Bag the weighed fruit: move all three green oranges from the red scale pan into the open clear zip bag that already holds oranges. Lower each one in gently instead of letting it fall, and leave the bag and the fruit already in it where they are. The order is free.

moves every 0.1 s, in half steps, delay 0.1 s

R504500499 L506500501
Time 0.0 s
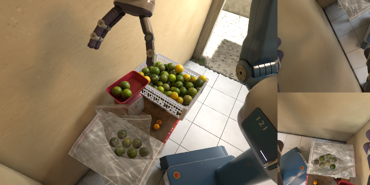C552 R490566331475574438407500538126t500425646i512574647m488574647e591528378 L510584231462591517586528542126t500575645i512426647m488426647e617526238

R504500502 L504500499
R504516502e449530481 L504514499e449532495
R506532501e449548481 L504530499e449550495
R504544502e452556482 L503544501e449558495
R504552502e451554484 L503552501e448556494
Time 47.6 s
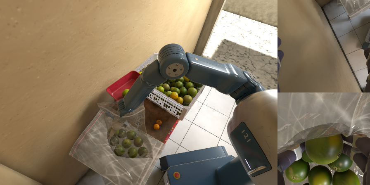C552 R472723352470595496537516592051t500465646i512534647m488533647e537597362 L510607231462591517586528542126t500575645i512426647m488426647e617548238

R504498502t500504499m500497500
Rt500502500i500499500m500499500
Rt500497500i500503500m500504500
Rt500493500i500506500m500507500
Ri500506500m500507500
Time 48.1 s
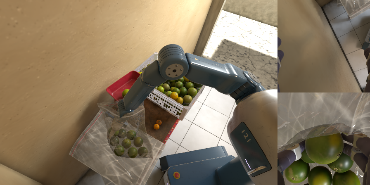C552 R472723352470595496537516592055t500463646i512536647m488535647e537598362 L510607231462591517586528542126t500575645i512426647m488426647e617548238

Ri500506500
Ri500505500m500502500
Ri500505500
hold
hold
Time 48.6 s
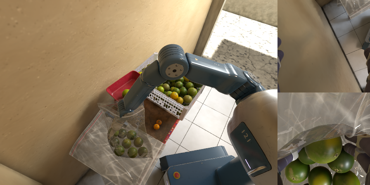C552 R472723352470595496537516592065t500458646i512541647m488541647e537598362 L510607231462591517586528542126t500575645i512426647m488426647e617548238

hold
Rt500499499
hold
hold
R509486503
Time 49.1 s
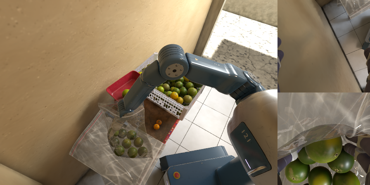C552 R472723352470595496537516592066t500458645i512542647m488541647e537598362 L510607231462591517586528542126t500575645i512426647m488426647e617548238

R513470506i500501499
R520452508501502497500
R527438511501504494500i500499500
R534424516502508492500
R538418521502512489500i500498501
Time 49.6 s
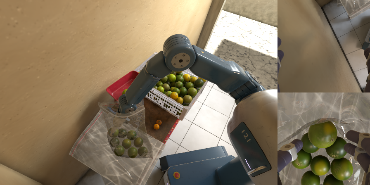C552 R476712353472596496539515591067t500458645i512542646m488541647e541589364 L510607231462591517586528542126t500575645i512426647m488426647e617548238

R538410521503512486500
R534404518503508486500i500499500
R530398516504504488500
R526398514505502489500
R524394511506500491500
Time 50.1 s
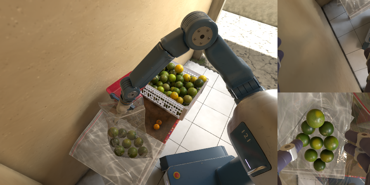C552 R484687357482598500546508588066t500457645i512541647m488541647e553572371 L510607231462591517586528542126t500575645i512426647m488426647e617548238

R520394508506494494500
R514392507507490496500
R513394508507488496500t500498501i500502500m500502500
R513416516506480498500
R513448527507470500500i500502500
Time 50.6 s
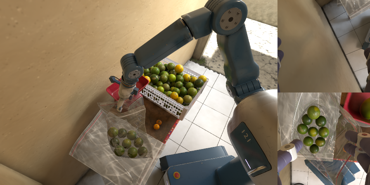C552 R488658359486599504539502592068t500456645i512542647m488542647e568559372 L510607231462591517586528542126t500575645i512426647m488426647e617548238

R513478537509466499500
R513496542510464501500
R513504542510464501500
R513504542508464502500
R513504542508464502500
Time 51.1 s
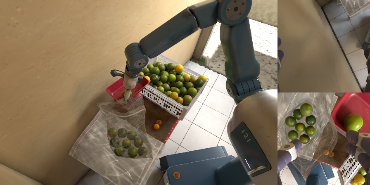C552 R491655369484598507507494600070t500455646i512543647m488542647e574558381 L510607231462591517586528542126t500575645i512426647m488426647e617548238

R514506543510466501500
R514506543510466501500
R516506542508464502500
R516512542509464503500
R518518541509466503500
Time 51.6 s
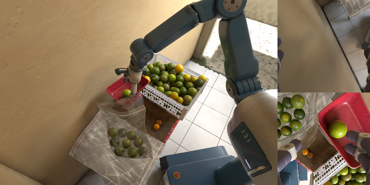C552 R493657379480598508473487595070t500455646i512543647m488542647e578562396 L510607231462591517586528542126t500575645i512426647m488426647e616548238

R517528539511466505500
R518538538511466505500
R519546536511468505500
R518548534510470508500
R516542528507476507500
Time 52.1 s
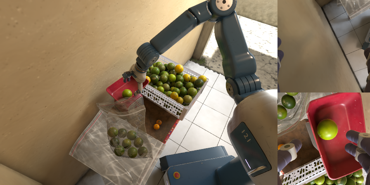C552 R495667388472595509445476580070t500455646i512543647m488543647e582573414 L510607231462591517586528542126t500575645i512426647m488426647e616548238

R517530522505484504500
R514516514504492502500
hold
R512500507
hold
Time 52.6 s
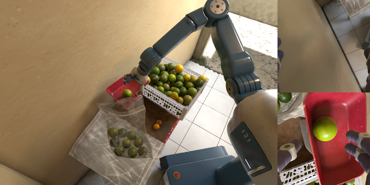C552 R496673391467594509438471573070t500455646i512543647m488543647e584584424 L510607231462591517586528542126t500575645i512426647m488426647e616548238

hold
hold
R507516510
R501536512
R493552512
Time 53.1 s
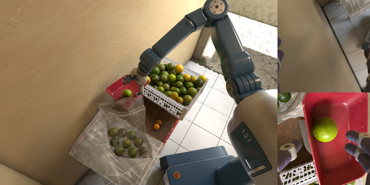C552 R495675392467594509438471573070t500455646i512543647m488543647e583584423 L510607231462591517586528542126t500575645i512426647m488426647e617548238

R489558512
R491554511
R497542509t500505500i500495500m500495500
R503524508
R506508506i500495500
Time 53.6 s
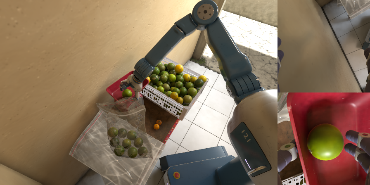C552 R490689393467594509438471573066t500458646i512541647m488541647e573584418 L510607231462591517586528542126t500575645i512426647m488426647e617548238

R511500505t500505500i500495500m500495500
Rt500505500i500495500m500495500
Rt500501500i500495500m500495500
Rt500499500i500500499m500494500
Rt500504499i500498499m500498499
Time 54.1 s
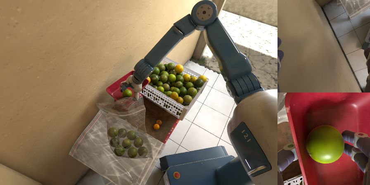C552 R490690393467594509438471573057t500461646i512536647m488535647e571585417 L510607231462591517586528542126t500575645i512426647m488426647e617548238

Rt500509498i500496499m500497499
Rt500513498i500493500m500495499
Rt500513498i500492499m500492499
Ri500490499m500491498
Rm500490498
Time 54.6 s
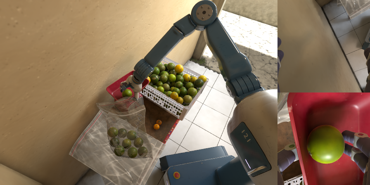C552 R490690393467594509438471573053t500464645i512535646m488534647e571585417 L510607231462591517586528542126t500575645i512426647m488426647e617548238

Rt500511498
Rm500492499
Rm500492499
hold
hold
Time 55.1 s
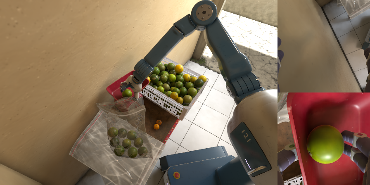C552 R490690393467594509438471573052t500464645i512534646m488533646e571585417 L510607231462591517586528542126t500575645i512426647m488426647e617548238

hold
hold
R513480506
R517458503
R520434501499508498500
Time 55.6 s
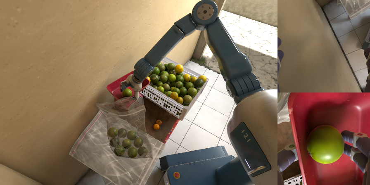C552 R490687393467594509437471573052t500464645i512534646m488533647e572584417 L510607231462591517586528542126t500575645i512426647m488426647e617548238

R521420498495518496500
R514424496492526496500
R507434493492534496500
R506440491489538495500
R505444489489538495500
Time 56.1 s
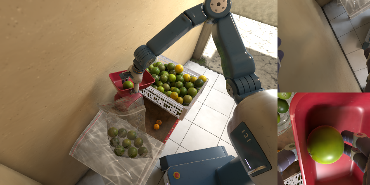C552 R491669391471595510455477586052t500464645i512534646m488533647e579575414 L510607231462591517586528542126t500575645i512426647m488426647e616548238

R506446487489538495500
R504454481491538497500
R502460470491538497500
R501470461489536495500
R498480453489536495500
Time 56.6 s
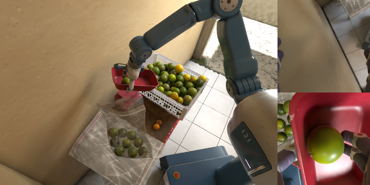C552 R490656383479597510488488598052t500464645i512534646m488533647e578565401 L510607231462591517586528542126t500575645i512426647m488426647e617548238

R496488447491538497500
R496492440489538498500
R496496436488536496500i500491498
R497496437489536495500
R497498442491534497500
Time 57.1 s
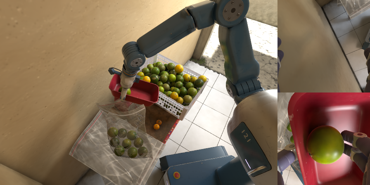C552 R488654367485599507522497597052t500464645i512534646m488533647e573559381 L510607231462591517586528542126t500575645i512426647m488426647e617548238

R500498457492526498500
R501496473493516497500
R504498488496508498500
R503498498
hold
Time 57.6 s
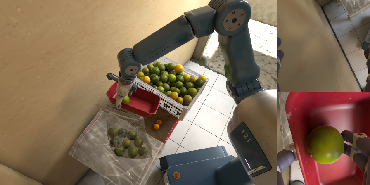C552 R487655358488599504539501592052t500464645i512534646m488533647e570558370 L510607231462591517586528542126t500575645i512426647m488426647e617548238

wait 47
Ri500490498
hold
hold
hold
hold
hold
hold
hold
hold
hold
hold
hold
hold
hold
hold
hold
hold
hold
hold
hold
hold
hold
hold
hold
hold
hold
hold
hold
hold
hold
hold
hold
hold
hold
hold
hold
hold
hold
R506484513502496499500t500513498i500489498m500491499
R507474524502490496500t500515497i500487497m500489498
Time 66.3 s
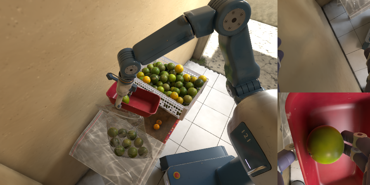C552 R487654358489599504538501592052t500464645i512534646m488533647e570558370 L510607231462591517586528542126t500575645i512426647m488426647e617548238

R510474537503482493500
R513480544503474493500t500515497
R515492545502468496500
R517502544502466499500
R517508544502464499500
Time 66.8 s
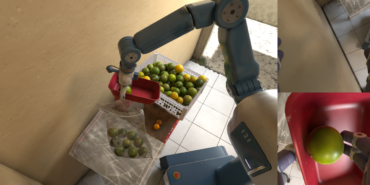C552 R489650368492600503516498599051t500464645i512533646m488533647e572559379 L510607231462591517586528542126t500575645i512426647m488426647e617548238

R517508544502464499500
R518508546502464499500
R520508544502464499500
R519508543502464499500
R519510543502466499500
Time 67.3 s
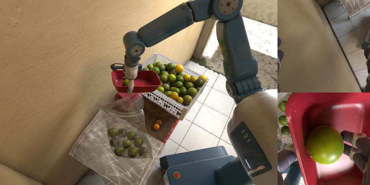C552 R493653379492600501481498598051t500464645i512533646m488533647e575562394 L510607231462591517586528542126t500575645i512426647m488426647e616548238

R517520544504466499500
R514532543507464500500
R510546541510466501500
R507556539511468502500
R506564534512470504500
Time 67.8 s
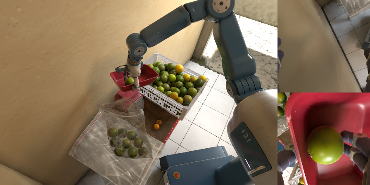C552 R494663390491600503450493586051t500464645i512533646m488532647e576570406 L510607231462591517586528542126t500575645i512426647m488426647e616548238

R505566530514474503500
R503562522515480504500
R502558513513484506500
R501552504512488507500
R499542496510494508500
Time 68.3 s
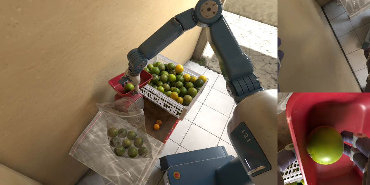C552 R492681395485598512433481572051t500464645i512533646m488532647e571577410 L510607231462591517586528542126t500575645i512426647m488426647e617548238

R501532490507498507500
R503524491506500506500
R505512497
R507502500501500502500
hold
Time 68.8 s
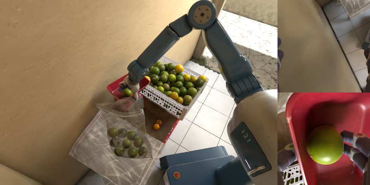C552 R490688393480596517433474569051t500464645i512533646m488532647e564578404 L510607231462591517586528542126t500575645i512426647m488426647e617548238

R511496505
hold
hold
hold
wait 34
R505502504502500496500
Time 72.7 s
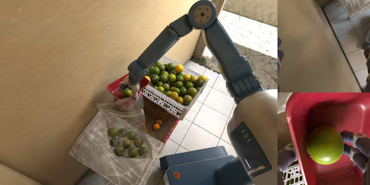C552 R490688393479596517433473569051t500464645i512533646m488532647e564578404 L510607231462591517586528542126t500575645i512426647m488426647e617548238

R503506501504498492500
R502506499504498492500
R504506499504498495500
R507504503
R509502506
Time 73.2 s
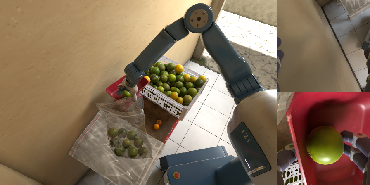C552 R489690392484597520430475567051t500464645i512533646m488532647e560577398 L510607231462591517586528542126t500575645i512426647m488426647e617548238

R509502506
Rt500511498i500491498m500492499
Rt500504500i500497500m500497500
Rt500499500i500501500m500501500
Rt500497500i500503500m500503500
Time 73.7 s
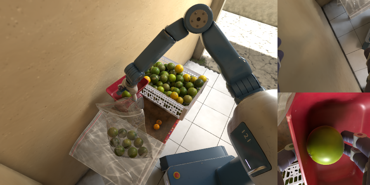C552 R489691392484597520430475567053t500463646i512534646m488534647e560578398 L510607231462591517586528542126t500575645i512426647m488426647e617548238

Rt500495500i500504500m500505500
Rt500490500i500510500m500511500
Rt500493500i500508501m500509500
R509498503t500496500
Ri500501500m500501500
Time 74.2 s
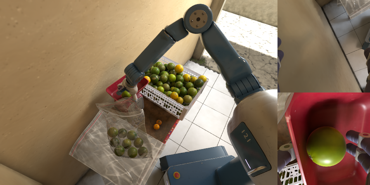C552 R489691392484597520430475567071t500455646i512543647m488543647e560578398 L510607231462591517586528542126t500575645i512426647m488426647e617548238

hold
hold
R510482501
R513464498
R516448495499502498500
